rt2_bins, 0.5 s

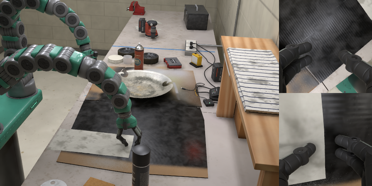R 785 -225 26, 20 0 -98, 98 2 20, 30, tips 0 -24 145, 12 23 147, -12 23 147. L 535 94 195, 33 -26 -91, -63 -78 0, 41, tips 0 30 145, 12 -29 146, -12 -29 146. Camera 967 -1474 930, -11 88 -45, 99 13 3

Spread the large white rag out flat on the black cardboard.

0 138 128 128 128 128 128 195 128 128 128 128 128 128 128 128 128 128 128 128 128 128 128 170 128 128 128 128 128 128 128 128 128
